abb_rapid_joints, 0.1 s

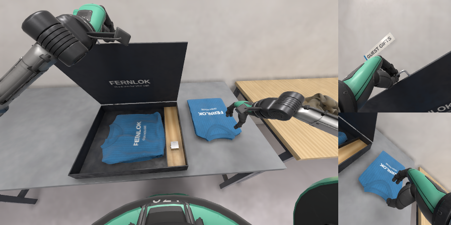R joints -24 78 14 132 48 -59 45, 406 -313 204, 1 0 -100, 100 1 1, 54, tips 15 12 124, 24 81 125, 6 81 125, -10 40 66, -22 39 59. L joints 61 51 -43 130 10 -75 60, 545 166 504, 76 2 -65, -64 -2 -76, 0, tips 14 -43 124, 22 -49 124, 4 -49 123, -12 -46 121, -29 -53 109. Torso joints 355. Base. Camera 96 -3 612, 67 -3 -74, -5 -100 0
T_ROB_R: MoveAbsJ [-23.6,78.0,13.5,131.6,48.4,-59.3,44.9], vmax, fine, tool0;
T_ROB_R: g_MoveTo 53.8;
T_ROB_R: Set_thumb [14.9,12.3,124.2];
T_ROB_R: Set_index [23.7,81.1,125.4];
T_ROB_R: Set_middle [5.9,81.1,125.2];
T_ROB_R: Set_ring [-9.7,40.3,66.0];
T_ROB_R: Set_little [-21.5,39.4,59.2];
T_ROB_L: MoveAbsJ [60.8,51.4,-43.0,129.6,10.4,-75.2,59.7], vmax, fine, tool0;
T_ROB_L: g_MoveTo 0.0;
T_ROB_L: Set_thumb [14.2,-42.5,123.5];
T_ROB_L: Set_index [22.3,-48.7,124.4];
T_ROB_L: Set_middle [4.3,-49.2,123.4];
T_ROB_L: Set_ring [-12.3,-46.0,121.4];
T_ROB_L: Set_little [-28.6,-53.5,109.2];
Set_torso [355.2];
Set_base [0.0,0.0,0.0];

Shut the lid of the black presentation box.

T_ROB_R: MoveAbsJ [-24.2,77.3,14.3,131.8,48.3,-59.6,44.4], vmax, fine, tool0;
T_ROB_R: Set_thumb [15.0,12.4,124.3];
T_ROB_R: Set_index [23.7,80.4,125.4];
T_ROB_R: Set_middle [5.9,80.6,125.2];
T_ROB_R: Set_ring [-9.8,40.3,65.9];
T_ROB_R: Set_little [-21.3,39.4,59.2];
T_ROB_L: MoveAbsJ [60.7,51.3,-43.2,130.3,10.0,-76.2,59.8], vmax, fine, tool0;
T_ROB_L: g_MoveTo 0.1;
T_ROB_L: Set_thumb [17.9,-65.4,112.9];
T_ROB_L: Set_index [20.2,-39.8,119.6];
T_ROB_L: Set_middle [4.7,-47.1,122.2];
T_ROB_L: Set_ring [-12.0,-44.8,120.5];
T_ROB_L: Set_little [-27.5,-52.0,109.1];
Set_base [0.0,0.1,0.0];
